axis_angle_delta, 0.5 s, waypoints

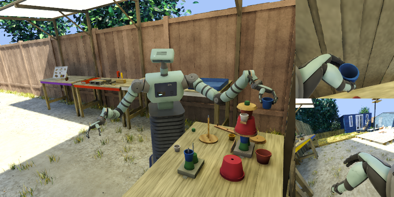R 491 -548 143, 79 15 -60, 18 -98 -1, 65, tips 12 0 104, 18 78 106, 3 78 105. L 683 518 350, 62 -28 -73, -42 -91 0, 43, tips 13 -9 105, 18 -65 105, 4 -64 105. Base. Camera 1710 -148 728, -96 -1 -28, 2 100 -8

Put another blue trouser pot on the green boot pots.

right position: 0.0 -0.1 0.0; rotation: 0.44 -0.84 0.33 0.1; thumb: 0.0 0.0 0.0; index: 0.0 -0.1 0.0; middle: 0.0 0.0 0.0
left position: 5.5 -18.5 4.0; rotation: -0.08 -0.23 0.97 6.3; gripper: 2.8; thumb: 0.1 -1.5 -0.1; index: 0.0 0.9 -0.1; middle: 0.0 0.5 -0.1
base: 0.0 0.0 0.0
